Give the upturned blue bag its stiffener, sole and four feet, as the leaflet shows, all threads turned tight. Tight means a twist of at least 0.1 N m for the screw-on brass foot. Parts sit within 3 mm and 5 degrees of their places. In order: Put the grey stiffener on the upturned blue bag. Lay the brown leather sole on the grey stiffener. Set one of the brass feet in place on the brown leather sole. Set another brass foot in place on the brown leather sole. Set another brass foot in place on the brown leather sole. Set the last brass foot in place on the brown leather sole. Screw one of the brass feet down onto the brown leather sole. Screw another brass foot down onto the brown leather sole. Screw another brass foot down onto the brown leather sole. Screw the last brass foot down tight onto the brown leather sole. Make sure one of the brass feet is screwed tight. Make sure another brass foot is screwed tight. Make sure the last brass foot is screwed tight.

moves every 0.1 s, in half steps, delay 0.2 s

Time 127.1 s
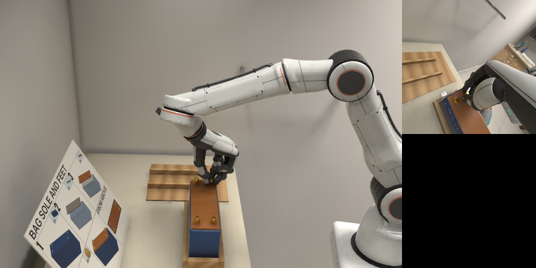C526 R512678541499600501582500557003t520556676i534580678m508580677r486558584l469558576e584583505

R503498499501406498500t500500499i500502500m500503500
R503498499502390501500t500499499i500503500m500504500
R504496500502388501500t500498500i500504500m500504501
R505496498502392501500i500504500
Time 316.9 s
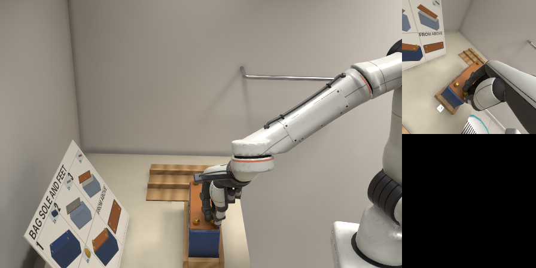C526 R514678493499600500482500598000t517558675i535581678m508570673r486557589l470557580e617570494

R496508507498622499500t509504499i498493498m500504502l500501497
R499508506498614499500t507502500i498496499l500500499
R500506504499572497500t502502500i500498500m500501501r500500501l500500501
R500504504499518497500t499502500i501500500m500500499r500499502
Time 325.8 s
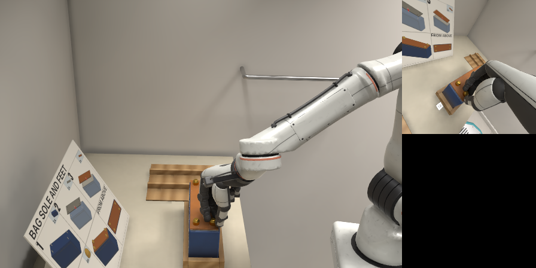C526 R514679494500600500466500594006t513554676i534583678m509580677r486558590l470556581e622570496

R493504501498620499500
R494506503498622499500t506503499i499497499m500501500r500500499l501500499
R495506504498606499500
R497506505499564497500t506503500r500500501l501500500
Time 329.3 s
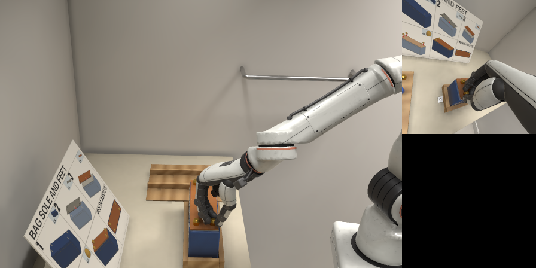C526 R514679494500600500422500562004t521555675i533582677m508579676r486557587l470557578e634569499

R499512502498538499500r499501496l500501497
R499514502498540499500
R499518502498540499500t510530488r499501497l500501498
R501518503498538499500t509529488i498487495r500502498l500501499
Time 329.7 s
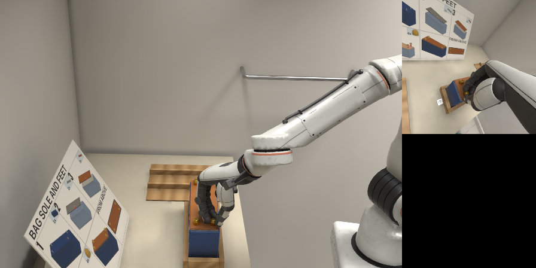C526 R514679493500600501435499576004t517555675i533581677m508580676r486558583l470558575e628569498

R502518501498540499500
R502518501499540497500
R502518501499540497500r499502499
R500518500499540497500t513525491m500490496
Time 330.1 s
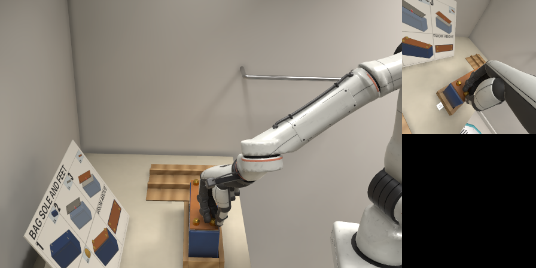C526 R514679494499600500458499591001t512557674i534580677m508578676r486560580l469559573e621570495

R500518500499540497500t514520494i497492498m500493498r500501500
R500516500499532497500
Rt513513497i498495499m500495499r500499502l501499502
R502518501497506498500t512507498i498497499m500498499r500499503l501499503
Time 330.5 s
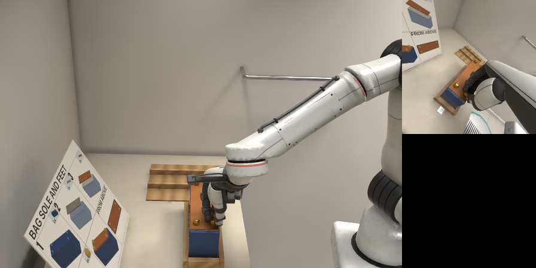C526 R514679494499600501484499599000t510560673i534579676m509577675r485561579l469560572e612571492

Rt511503500i499499500m500501500r500499504l501498503
Rt511500501i499500500m500502501r500499504l501498504
R500516500499512497500r500499504l501498504
R499516502499528497500r500499504
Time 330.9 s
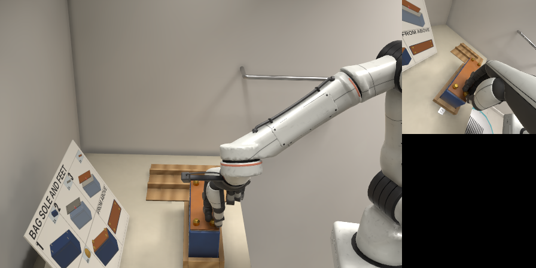C526 R514679493499600500491500600000t512559674i534581677m509576675r486560583l469558575e611572492

R499516502498532499500
hold
hold
R499516502499504497500r500500501l500500501
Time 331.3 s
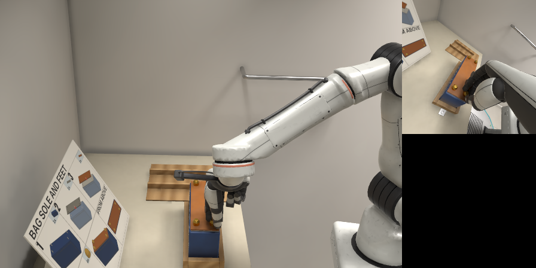C526 R514679493499600500504500600001t513557675i534582677m509577676r486558587l470556579e607573490

hold
hold
R501502503t507502500
R501490503t503501500i500499500
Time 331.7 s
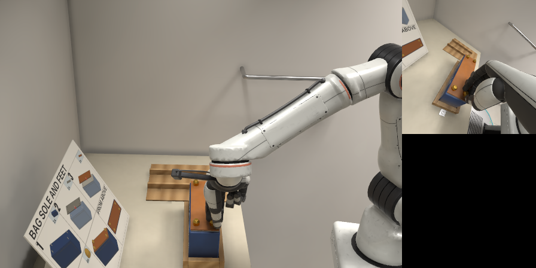C526 R514679493500600501506499600001t513557675i534582677m509577676r486558588l470556580e606573490

R499490502t499500500i500500499
R499494502t498499500i500501500m500501500
R501494503t498498500i500502500m500502500
R502488501t499497500i500503501m500503500
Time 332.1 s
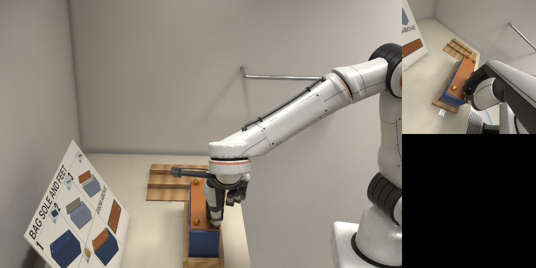C526 R514678493500600500507500600002t515556675i534583678m509578677r486558588l469556580e606573490

R502478501t502492500i500506500m500507500r500500501l500500501
R502474501t505490501i500507500m500509501r500500503l500500502
R501474503t506491501i500504500l500500502
R502480501t505495501m500505501r500500503l501500502
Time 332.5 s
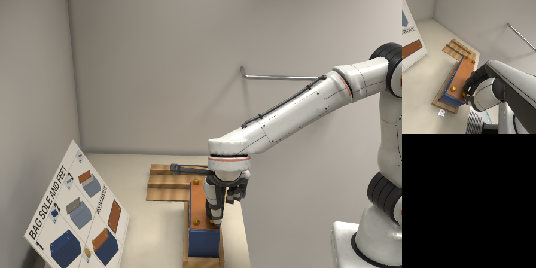C526 R514676493501600500507500600009t513553675i534586678m509581677r486558589l469556580e607573491

R502488501t503498501r500499502l501500502
Ri499499500
Rt501499500r500499502l500499502
R502498501
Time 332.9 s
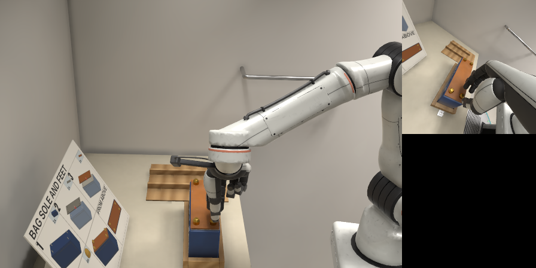C526 R514671493500600500508500600024t520544676i534590678m509589678r486558592l470556583e608572491

hold
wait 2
R494500503500480500500
R484500505500458500500
R481498505500436500500
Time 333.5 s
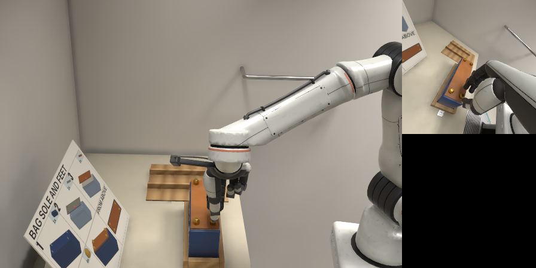C526 R514671493500600500508500600025t521543676i533589678m509590678r486557594l469555585e608572491

R478498506501420503500
R478498506501416503500
R479498504501418503500
R482496504499438502500
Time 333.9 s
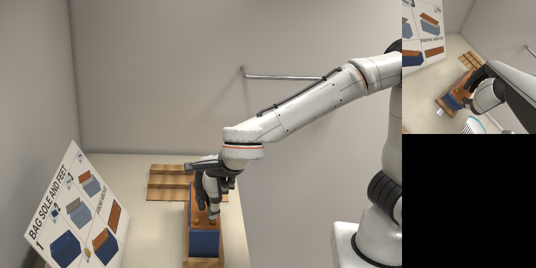C526 R509672494501600500464500593025t521543676i533589678m509590678r486557594l469555585e617570494

R486496504499456502500
R494498503501478503500
R498498503500492504500
hold
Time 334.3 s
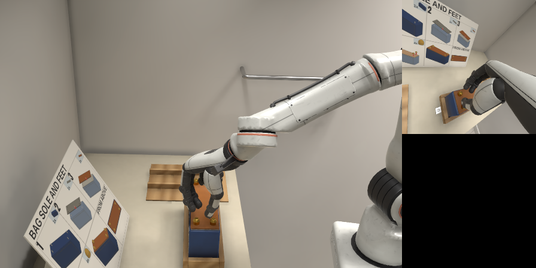C526 R505671495502600500425501566025t521543676i533589678m509590678r486557594l469555585e626569498

R502500501
hold
hold
hold
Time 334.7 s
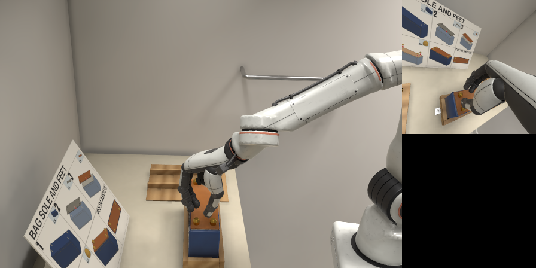C526 R504671495500600500422500563025t521543676i533589678m509590678r486557594l469555585e628569498

R496510495
R490522490t501508498i500497499m500496499r500500498l501501498
R491530492t501502500i500499500m500498500r499500500l501500500
R497528498t501507499i500497500m500497499r500500499l501500499
R502524501t502516495i499492498m500493497r500501497l500501497
